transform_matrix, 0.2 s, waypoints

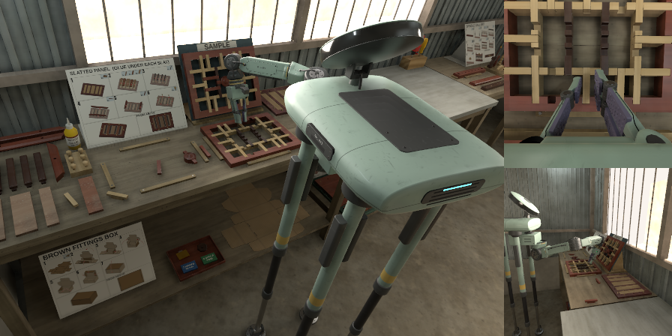R 685 104 57, -41 -8 -91, -19 98 0, 22. Base. Camera -547 612 861, 70 -34 -63, -35 -93 11
matrix: -0.891 -0.193 -0.410 0.685 -0.174 0.981 -0.083 0.104 0.419 -0.002 -0.908 0.057; gripper: 0.022
base: 0.000 0.000 0.000

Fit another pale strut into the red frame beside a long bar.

matrix: -0.905 -0.089 -0.417 0.666 -0.080 0.996 -0.040 0.136 0.419 -0.002 -0.908 0.078
